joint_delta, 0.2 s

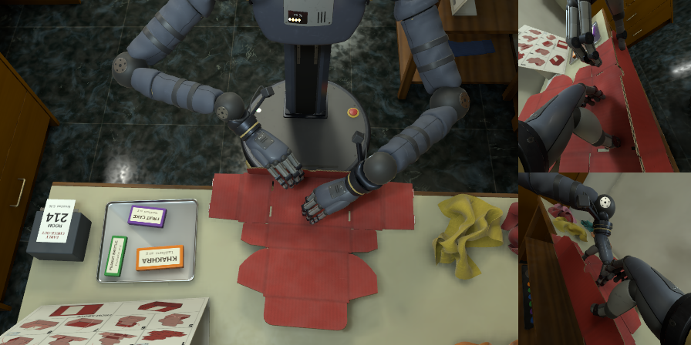R joints 50 49 -66 125 34 -38 34, 484 -34 79, 30 35 -89, 59 66 46, 62, tips 16 8 125, 21 84 125, 4 84 125, -12 85 122, -27 87 109. L joints 48 27 -46 91 71 -75 -32, 545 66 17, 2 -1 -100, -26 97 -2, 87, tips 15 3 124, 21 -97 125, 4 -101 126, -12 -97 122, -28 -96 106. Torso joints 614. Base. Camera 1015 6 1218, -42 -9 -90, -7 100 -7

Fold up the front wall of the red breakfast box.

R537481479448552500461484t497509500i500499500m500500500r500499500l500500500 L493495492478498503487503t500499500i500500500m500491500r500500500l500498499 T499 B500500500
